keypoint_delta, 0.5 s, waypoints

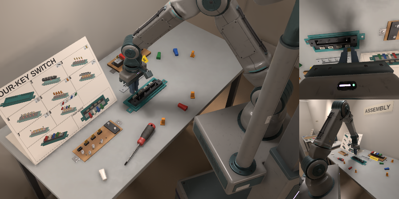R -59 1008 957, 0 100 0, -66 0 -75, 11. Base. Camera 1076, 0 75 67, 100 -1 0

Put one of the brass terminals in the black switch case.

R503513504493500493507500509 B500500500
